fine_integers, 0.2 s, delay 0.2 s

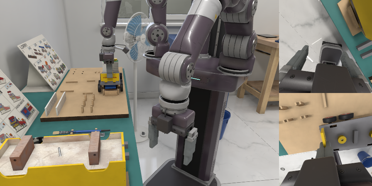R 211 -369 131, 0 0 -100, -71 -71 0, 5. L 524 184 125, 0 0 -100, 0 -100 0, 94. Base. Camera 930 406 483, -72 -57 -40, -63 78 1
21111,-36921,13059,-29012,11982,-49,477,52366,18423,12455,-31411,0,30,9400,0,0,0

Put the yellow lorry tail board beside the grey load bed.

21135,-36882,11815,-29016,11985,-67,0,52367,18428,12452,-31412,1,35,9400,0,-4,0
